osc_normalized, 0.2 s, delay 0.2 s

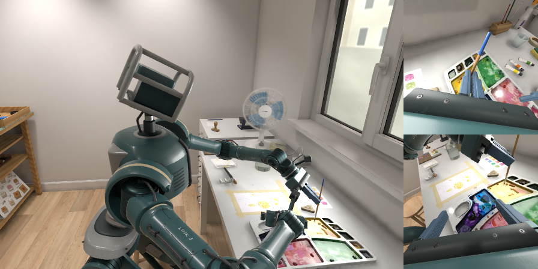R 480 -41 101, 19 83 -53, 98 -22 0, 110. L 630 52 119, 68 -44 -59, -54 -84 0, 4. Base. Camera 222 -799 675, -3 94 -34, 100 4 2

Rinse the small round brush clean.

[0.000, 0.000, 0.000, 0.000, 0.000, 0.000, -1.00, 0.006, -0.010, -0.010, 0.000, 0.000, 0.000, 1.00, 0.000, 0.000, 0.000]
